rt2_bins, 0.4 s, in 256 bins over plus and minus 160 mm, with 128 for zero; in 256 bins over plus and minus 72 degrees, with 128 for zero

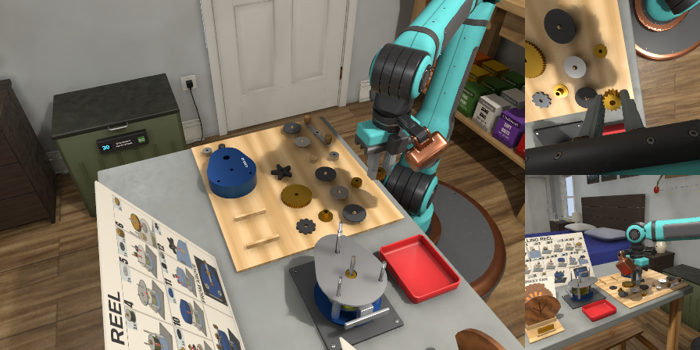R 333 187 950, 1 0 -100, -100 0 -1, 24. Camera 750 708 1510, -22 -71 -66, -94 34 -4

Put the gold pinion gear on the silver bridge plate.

0 172 177 172 128 129 127 221
